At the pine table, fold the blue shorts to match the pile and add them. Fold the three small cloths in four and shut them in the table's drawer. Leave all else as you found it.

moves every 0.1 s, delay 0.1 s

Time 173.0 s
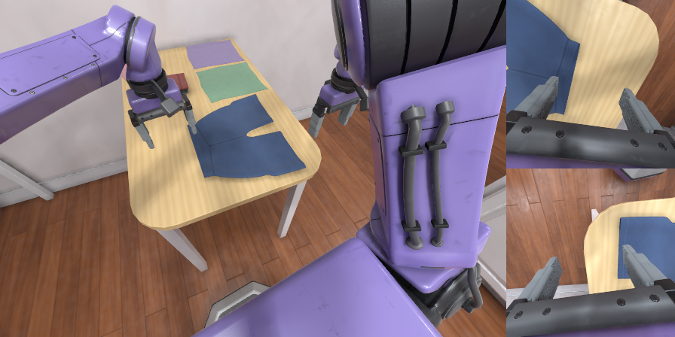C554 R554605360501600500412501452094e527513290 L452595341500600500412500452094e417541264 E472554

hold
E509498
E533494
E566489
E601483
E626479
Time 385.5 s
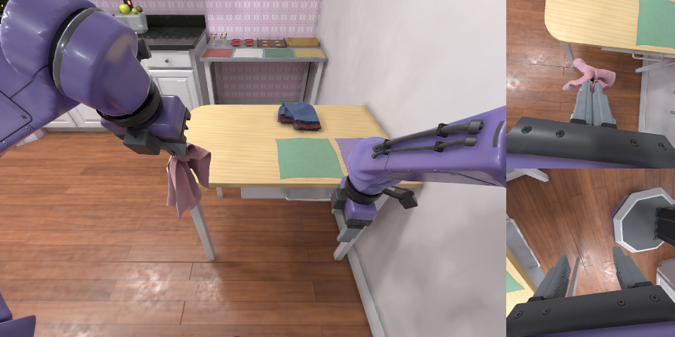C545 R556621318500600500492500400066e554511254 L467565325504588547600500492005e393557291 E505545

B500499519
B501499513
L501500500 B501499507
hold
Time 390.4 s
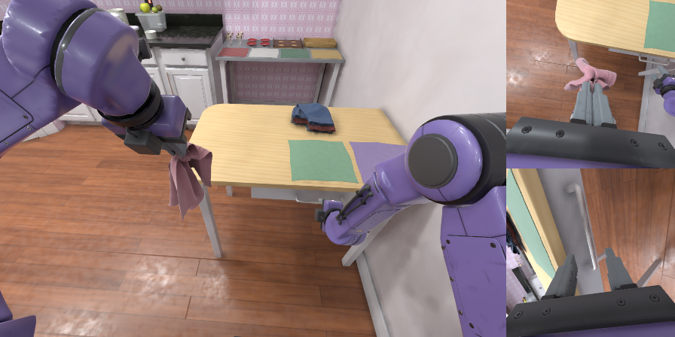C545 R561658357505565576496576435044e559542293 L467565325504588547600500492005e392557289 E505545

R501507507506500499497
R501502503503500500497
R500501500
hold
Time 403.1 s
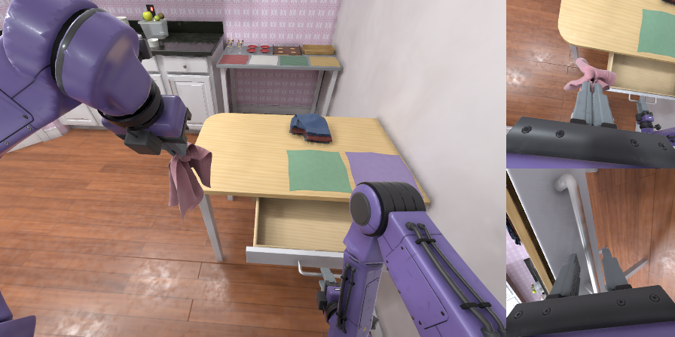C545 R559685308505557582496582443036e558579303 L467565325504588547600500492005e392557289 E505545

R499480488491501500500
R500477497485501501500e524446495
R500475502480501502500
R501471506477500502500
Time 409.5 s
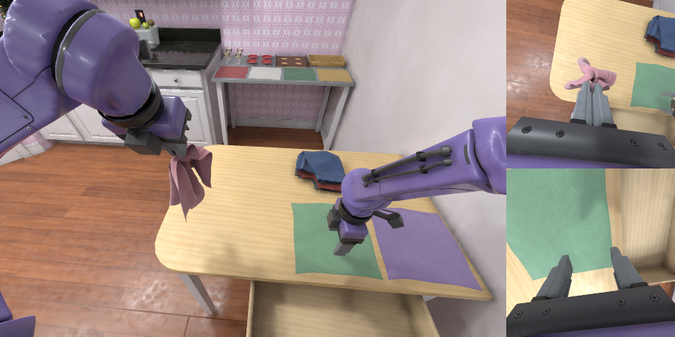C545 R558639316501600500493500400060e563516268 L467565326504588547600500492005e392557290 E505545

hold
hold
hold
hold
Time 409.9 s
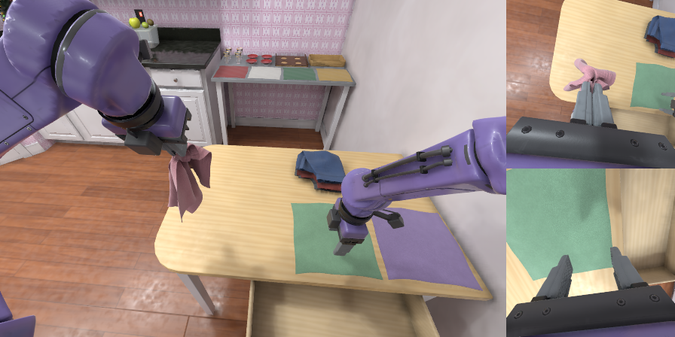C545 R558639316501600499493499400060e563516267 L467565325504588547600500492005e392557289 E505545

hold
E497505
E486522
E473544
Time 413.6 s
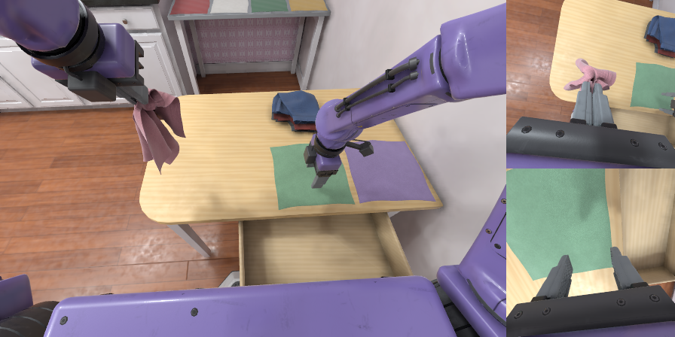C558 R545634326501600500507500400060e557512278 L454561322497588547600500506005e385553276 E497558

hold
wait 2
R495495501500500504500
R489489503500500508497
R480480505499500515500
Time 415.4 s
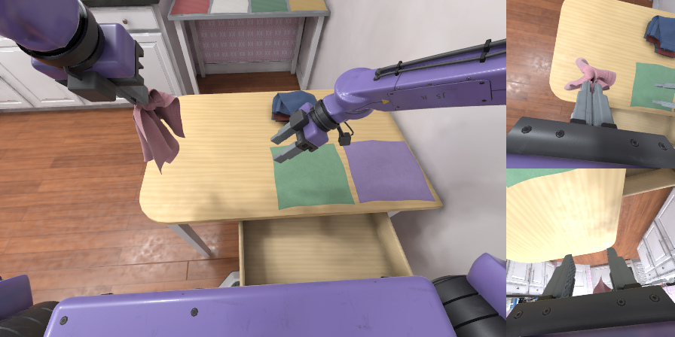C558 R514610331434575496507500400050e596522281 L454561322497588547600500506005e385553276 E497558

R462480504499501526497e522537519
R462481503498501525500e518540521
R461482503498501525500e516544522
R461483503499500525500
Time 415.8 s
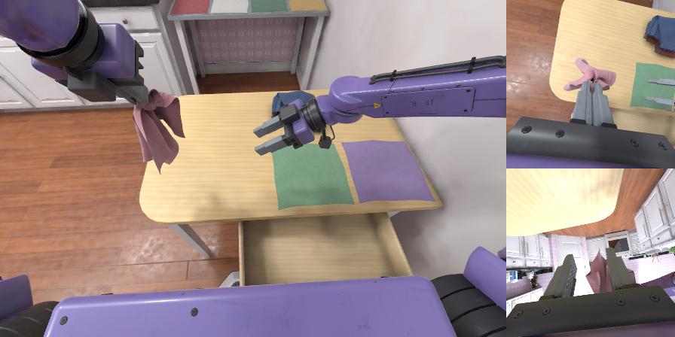C558 R502604332416554495506500400047e603533286 L454561322497588547600500506005e385553276 E497558

R462484503499500525500
R467487502499500521500
R474490501499501517500
R484495500500501511500
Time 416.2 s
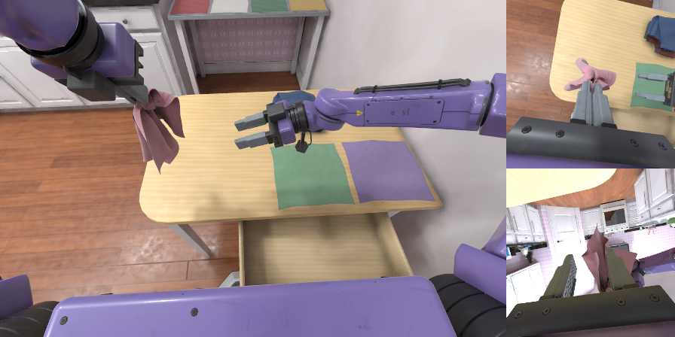C558 R490598333405530494507500400047e606548294 L454561322497588547600500506005e385553276 E497558

hold
hold
hold
hold
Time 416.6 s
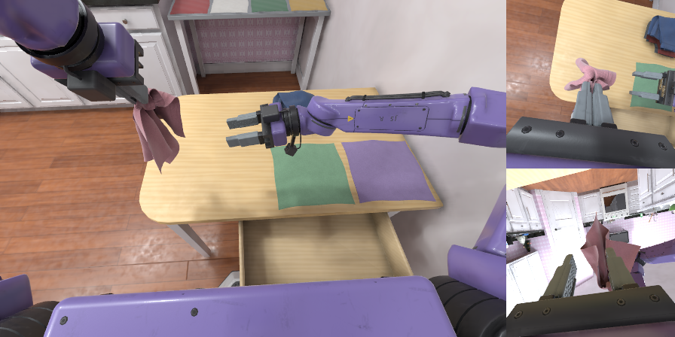C558 R486597333402521494506500400047e607554296 L454561322497588547600500506005e385553276 E497558

hold
hold
hold
R499500499
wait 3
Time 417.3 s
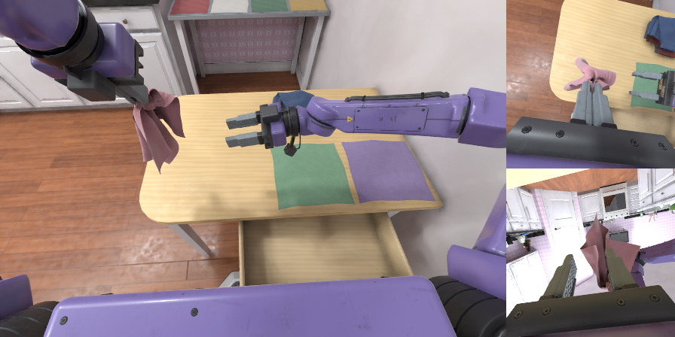C558 R485597333402521494506500400047e606554296 L454561322497588547600500506005e385553276 E497558

hold
R492498499500500500497
R483496498500501501496
R470493496499503502500
R461491495499504502497
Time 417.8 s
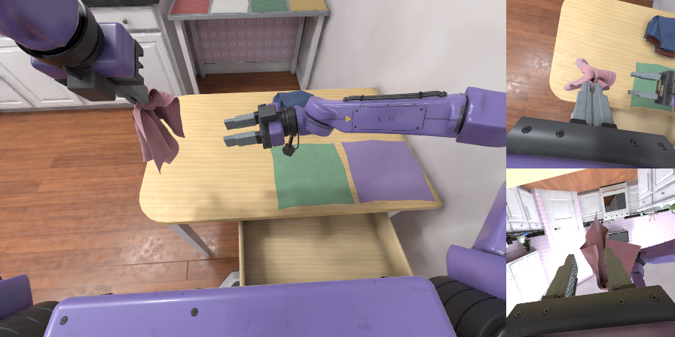C558 R483596333402521494506500400043e605554297 L454561322497588547600500506005e385553276 E497558

R457492494499505502500
R457494494500505502500
R461496495
R464498497500502501497
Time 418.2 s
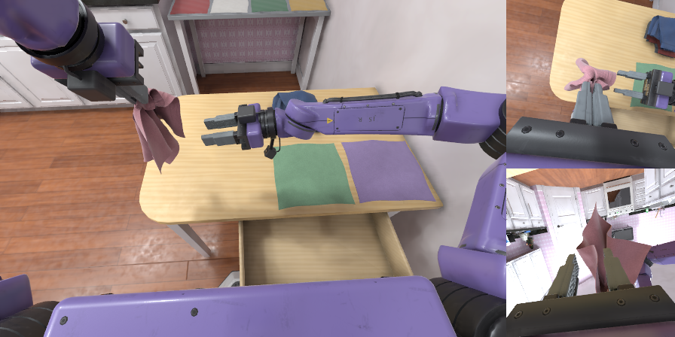C558 R471594331402518499501500400040e599557302 L454561322497588547600500506005e385553276 E497558

R467499499
R470501500
R475501501
R482501501
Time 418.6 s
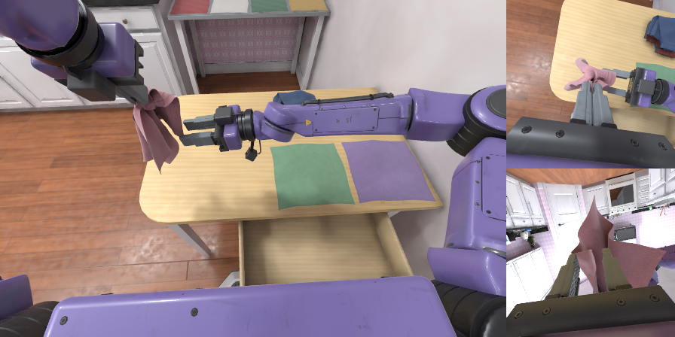C558 R460594330402518500500500400037e592561307 L454561322497588547600500506005e385553276 E497558

R490501501
hold
hold
hold
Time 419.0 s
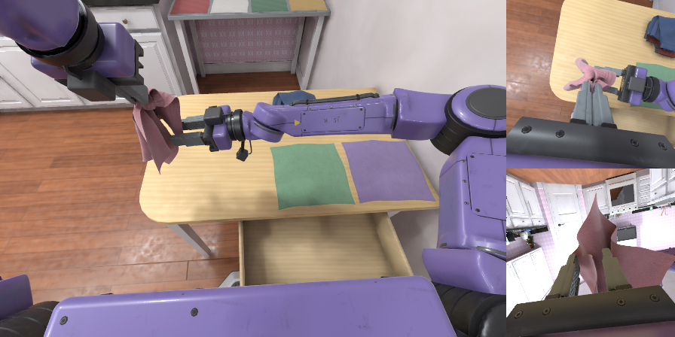C558 R455594330402517500500500400037e588562309 L454561322497588547600500506005e385553276 E497558

hold
hold
hold
hold
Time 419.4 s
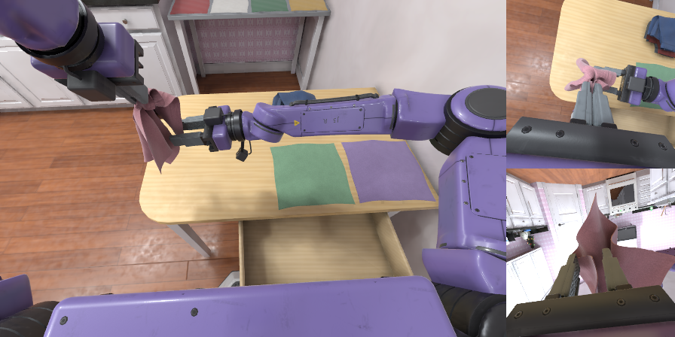C558 R455594330402517500500500400037e588563309 L454561322497588547600500506005e385553276 E497558

hold
hold
hold
hold
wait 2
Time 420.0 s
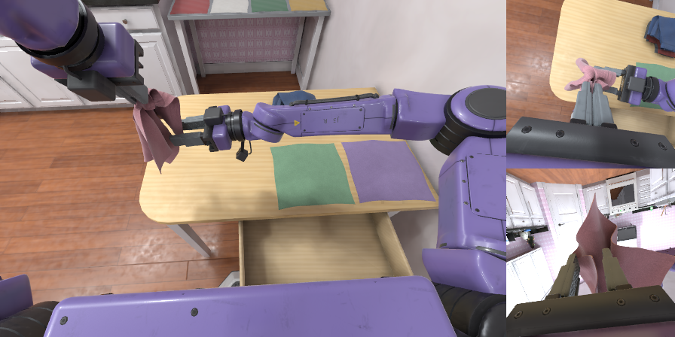C558 R455594330402517500499500400037e588563309 L454561322497588547600500506005e385553276 E497558

hold
hold
R500500500500500500485
hold
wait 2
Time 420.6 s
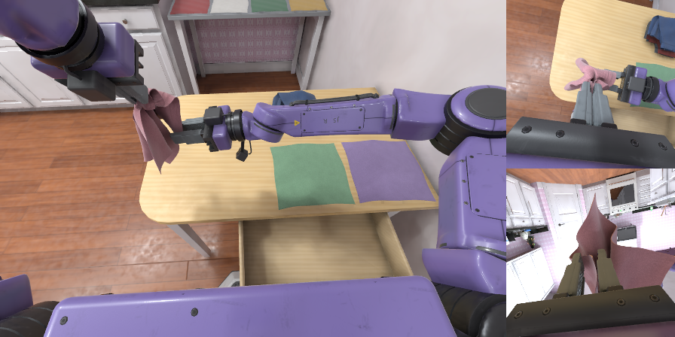C558 R455594330402517500499500400022e588563309 L454561322497588547600500506005e385553276 E497558

R500499500500500500487
hold
R500499500500500500495
hold
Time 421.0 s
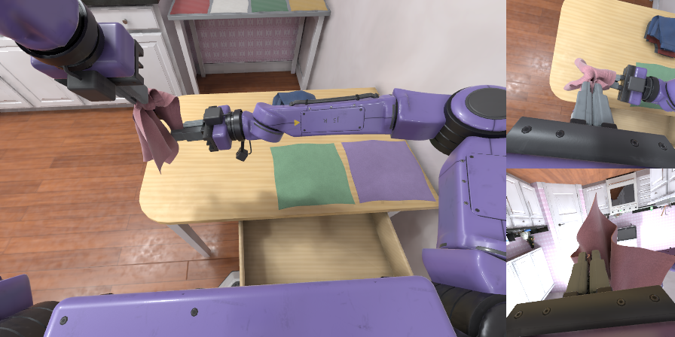C558 R455594330402517500499500400007e588562309 L454561322497588547600500506005e385553276 E497558

hold
hold
hold
hold
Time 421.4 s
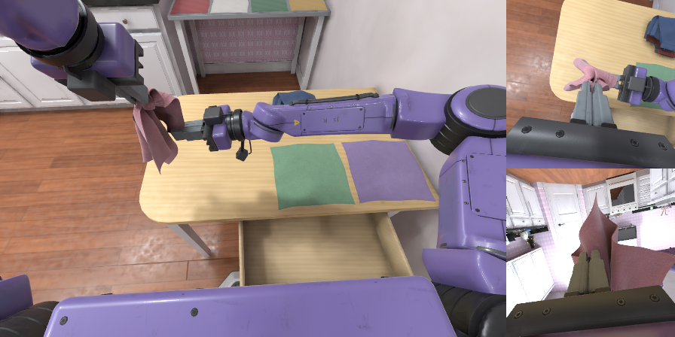C558 R455594330402517500499500400005e588562309 L454561322497588547600500506005e385553276 E497558

hold
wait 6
L500500500500500500540
hold
hold
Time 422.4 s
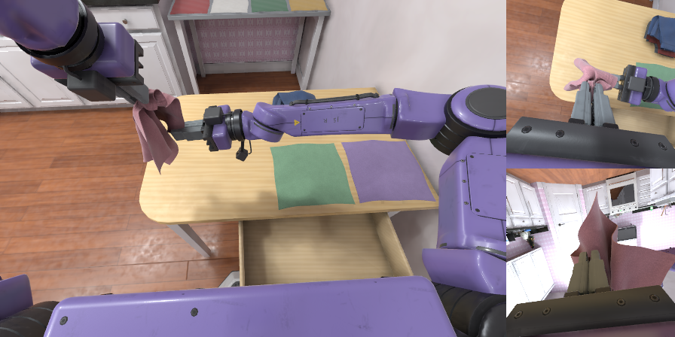C558 R455594330402517500499500400005e588562309 L454561322497588547600500506022e385553276 E497558

hold
L500500500500500500510
L500498499
L500497498
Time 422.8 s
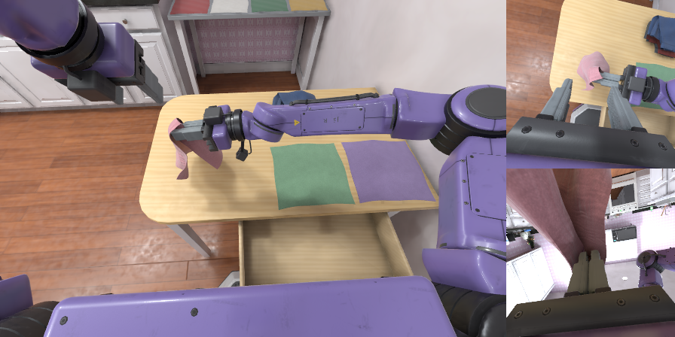C558 R455594330402517500499500400005e588562309 L454561322497588547600500506055e385553276 E497558

R502499500500500499500 L498496497499499498500
R504497500500500497500 L494496497497497496500
R508495501500500494500 L488495495493494493500
R512492502500499492500 L483492493490492490500
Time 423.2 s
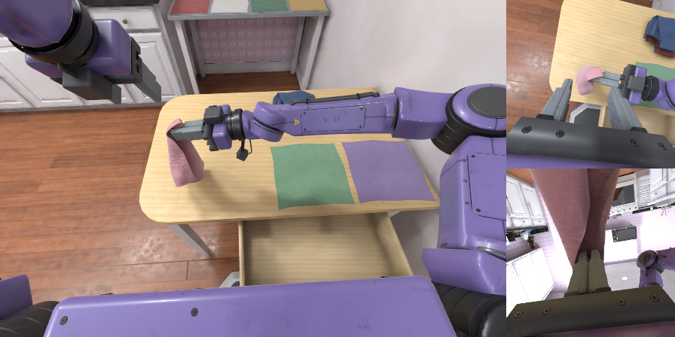C558 R456594330402518500499500400005e588561308 L453560321498589546600499507055e384553275 E497558

R514490502501499490500 L481491491488490487500
R515489502501499489500 L480491491487489486500e488504485
R514488501500499488500 L482495492487489485500e489504485
R513488502500499488500 L483498493487489486500e489508487
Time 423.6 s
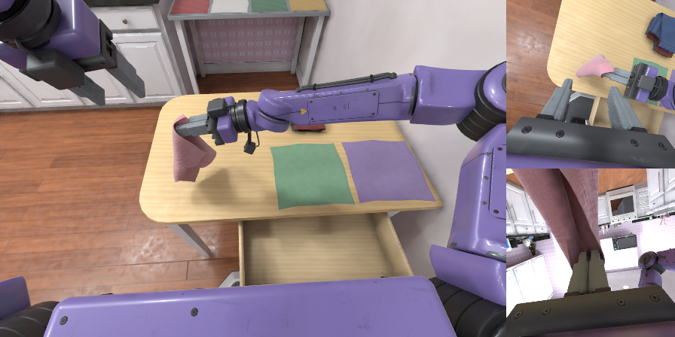C558 R460591331404528500500500400005e587548305 L448558319505593536598488517055e382554272 E497558

R512487502500499489500e485451476 L485503495487489486500e490510488
R512487503500500489500 L485506496487489486500e490510487
R512487502500500489500 L486509498487489485500e489513486
R512486502500500488500 L486512499487489485500
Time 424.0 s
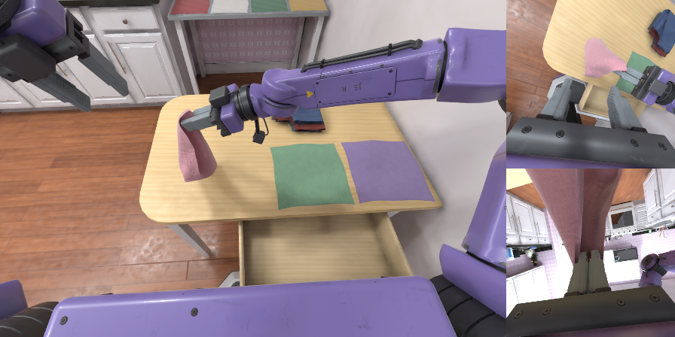C558 R464588332408539499501500400005e583533298 L443558317517596524592476531055e378557268 E497558

R512486501501499488500 L486515500487489485500
R512486502501499488500 L487517501487489486500
R511487502501499488500 L487519502487489486500
R511486502500499489500 L488521503487489486500
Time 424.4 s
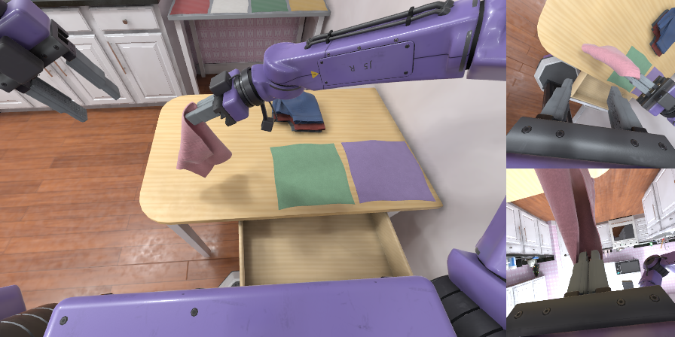C558 R468583332414551499502501400005e578521289 L438562317531594513582467546055e375562263 E497558

R511486501500499489500 L489522504487489485500
R510486501500499489500 L490523504487489485500
R510487501500500488500 L491524505487489485500
R509487501500500488500 L493524505487489486500
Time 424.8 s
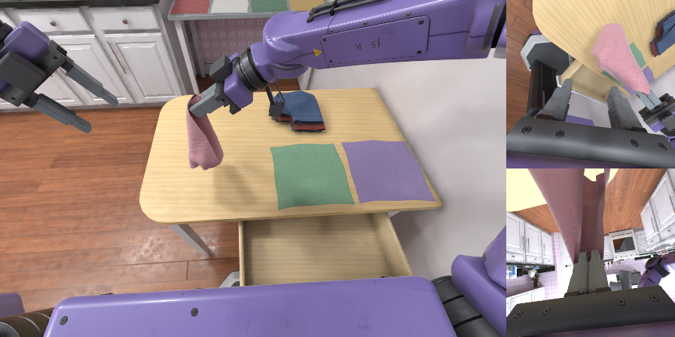C558 R471579333421561498503501400005e573515282 L435569318545589504570462561055e372568258 E497558

R509488501500500488500 L495524506487489486500
R509488500500499489500 L497524506487489486500
R509489500501499489500 L499524506487489486500
R509489501501499489500 L500524506487489485500
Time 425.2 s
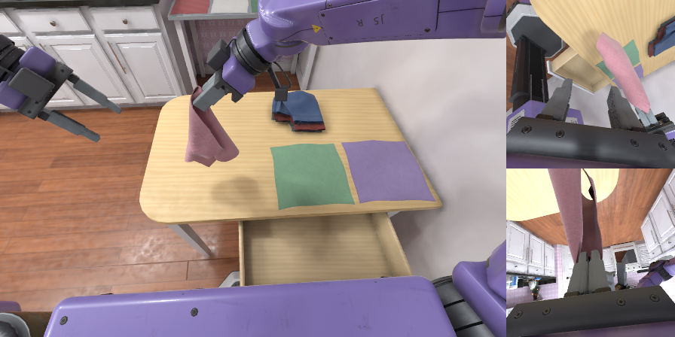C558 R474575333429571498503500400005e568511276 L433577320558581498556462574055e370572254 E497558

R508490501501499488500 L501524506487489485500
R507490500500499488500 L502525506487489485500
R507490500500500488500 L503526507487489486500
R508490500500500488500 L504527507487489486500
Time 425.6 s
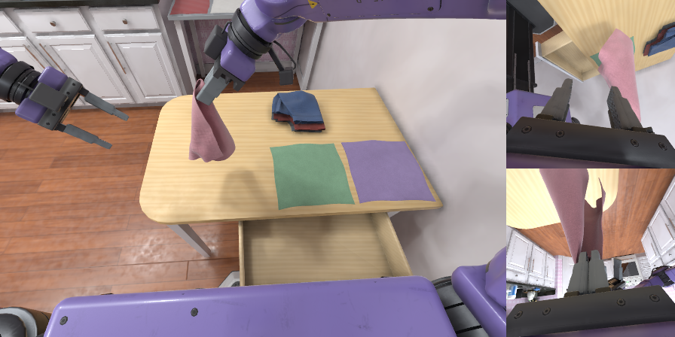C558 R477572334439579498504501400005e563508272 L433584322571570495540465585055e369574250 E497558

R508490501500500488500 L505529508487488486500
R508491501500499489500 L505530508487488486500
R507491500501499489500 L506531509487489485500
R507491500501499489500 L506532509487489485500
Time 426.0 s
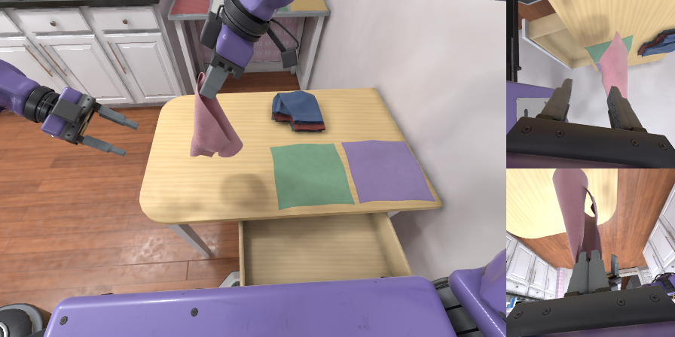C558 R479569334450586498504501400005e559508270 L434593324582557495524473593055e369576247 E497558

R506492500500499488500e482500494 L508533510487489485500
R506492500500500488500 L509534510487489486500
R506492500500500489500 L510535510487489486500
R506492500500499489500 L511537510487489486500
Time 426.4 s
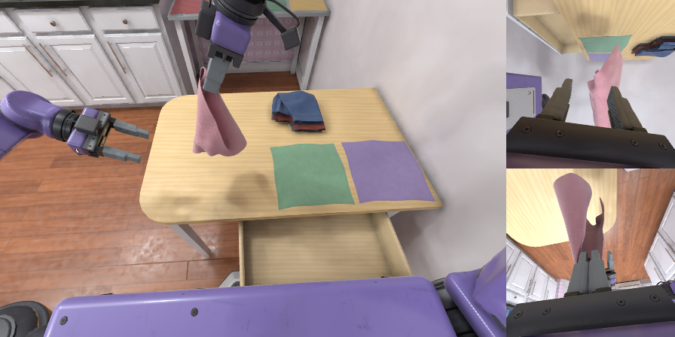C558 R481566334461592498505501400005e553507268 L436604327591543498509484598055e369579246 E497558

R505493500500499490500 L510533510488490487500
R504495500500499492500e493503503 L509528509491491489500
R502497500500500494500e497502503 L506519506494494493500
hold
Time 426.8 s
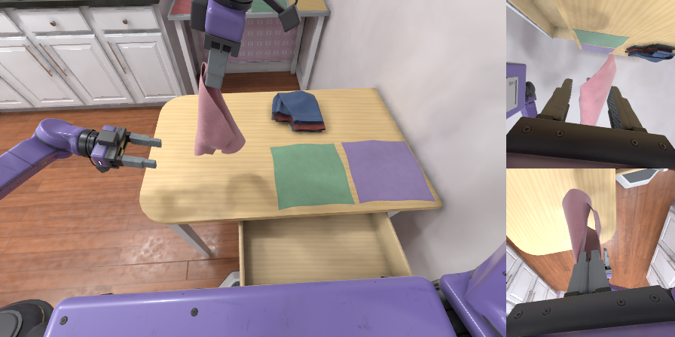C558 R483564334471596499506500400005e550508268 L440614331596529504497497600055e370583248 E497558

hold
hold
hold
hold
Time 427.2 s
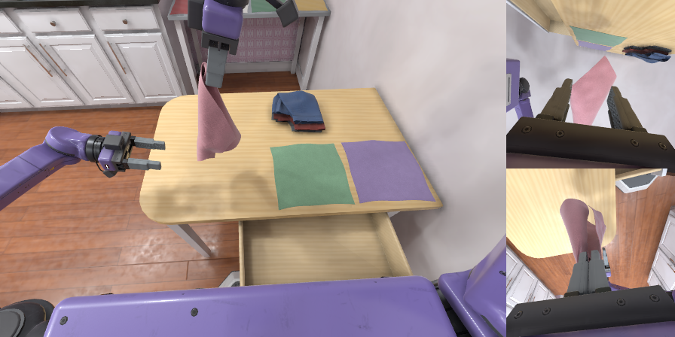C558 R483564334474597499506500400005e549508269 L440617331596526506494500600055e370584249 E497558

hold
hold
hold
hold
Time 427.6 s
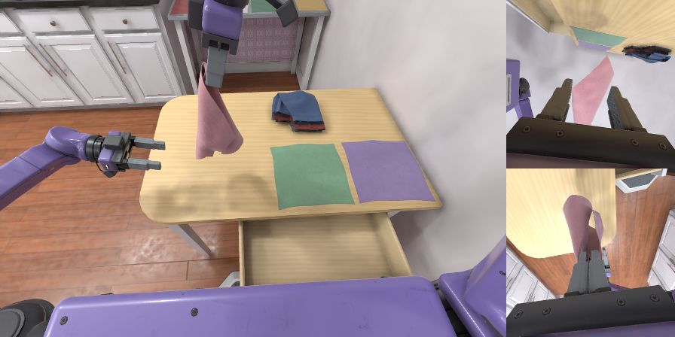C558 R483564334474597499506500400005e549508269 L441617331596526506494500600055e370584249 E497558

hold
hold
hold
hold
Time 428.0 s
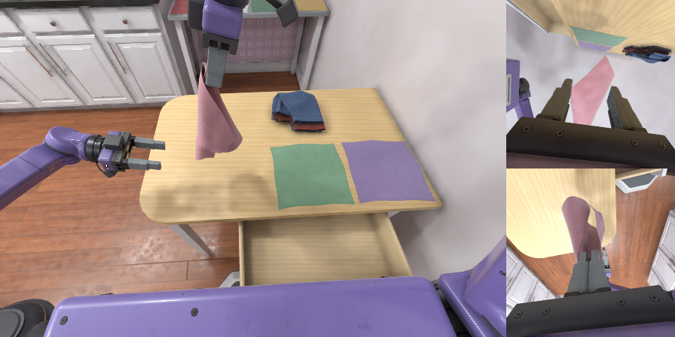C558 R483564334474597499506500400005e549508269 L440617331596526506494500600055e370584249 E497558

hold
hold
hold
hold
